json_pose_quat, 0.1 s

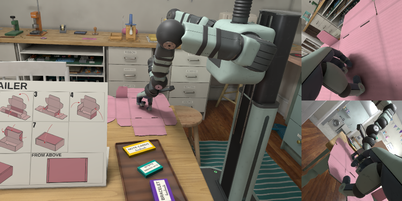R 322 -256 765, 2 50 -86, 5 86 51, 15, tips 14 20 90, 14 59 92, 5 37 62, -8 34 55. L 400 -77 740, 0 -2 -100, -58 81 -1, 14, tips 14 -20 90, 14 -57 91, 5 -36 63, -8 -34 56. Base. Camera 514 985 1271, -12 -90 -41, -99 10 6
{"right": {"position": [0.322, -0.256, 0.765], "rotation": [0.006, 0.026, 0.965, 0.262], "gripper": 0.015, "thumb": [0.014, 0.020, 0.090], "index": [0.014, 0.059, 0.092], "middle": [0.005, 0.037, 0.062], "ring": [-0.008, 0.034, 0.055]}, "left": {"position": [0.400, -0.077, 0.740], "rotation": [0.004, 0.304, -0.953, 0.009], "gripper": 0.014, "thumb": [0.014, -0.020, 0.090], "index": [0.014, -0.057, 0.091], "middle": [0.005, -0.036, 0.063], "ring": [-0.008, -0.034, 0.056]}, "base": [0.000, 0.000, 0.000]}

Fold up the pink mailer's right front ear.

{"right": {"position": [0.323, -0.257, 0.751], "rotation": [0.004, 0.026, 0.959, 0.281], "thumb": [0.014, 0.021, 0.090], "index": [0.014, 0.058, 0.091], "middle": [0.006, 0.037, 0.062]}, "left": {"position": [0.399, -0.074, 0.726], "rotation": [0.005, 0.303, -0.953, 0.002], "gripper": 0.021, "thumb": [0.015, -0.018, 0.094], "index": [0.012, -0.066, 0.095], "ring": [-0.008, -0.033, 0.055]}}
